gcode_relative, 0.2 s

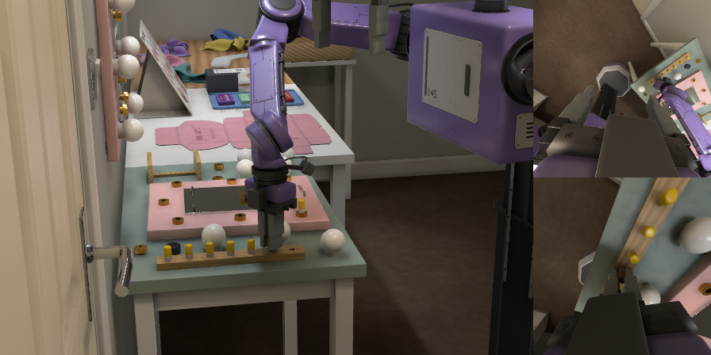R 461 -77 36, 0 0 -100, 43 -90 0, 13. L 420 180 453, 0 0 -100, 46 -89 0, 94. Base. Camera 968 1364 662, -31 -90 -31, -94 33 -2

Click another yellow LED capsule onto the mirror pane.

T1 G91 G1 X0.4 Y-8.0 Z20.1 A0.0 B0.0 C0.0 S0.4
